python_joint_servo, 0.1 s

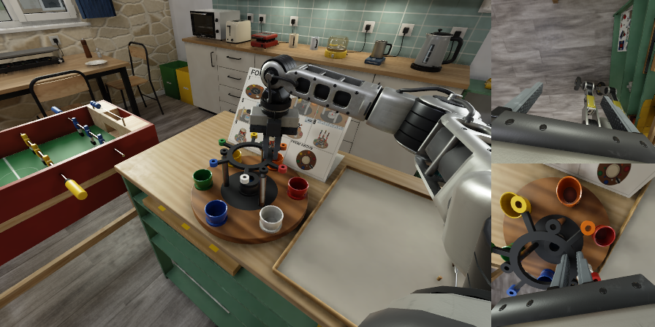R joints 74 60 -68 83 -98 96 62, 487 -385 158, 1 1 -100, -65 -76 -2, 15. L joints 117 78 -94 121 -73 106 -135, 330 329 286, 0 0 -100, 0 -100 0, 110. Torso joints 439. Base. Head -34 37. Camera 112 -49 506, 66 -45 -61, -56 -83 0
right.servo_j([1.290, 1.049, -1.182, 1.449, -1.717, 1.682, 1.077])
right.gripper.move(0.015)
left.servo_j([2.040, 1.368, -1.634, 2.110, -1.279, 1.857, -2.358])
left.gripper.move(0.110)
torso.move(0.439)
base.move(0.000, 0.000, 0.000)
head.move(-0.599, 0.651)

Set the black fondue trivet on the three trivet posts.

right.servo_j([1.279, 1.053, -1.182, 1.453, -1.717, 1.667, 1.075])
right.gripper.move(0.000)
left.servo_j([2.040, 1.370, -1.634, 2.112, -1.279, 1.858, -2.358])
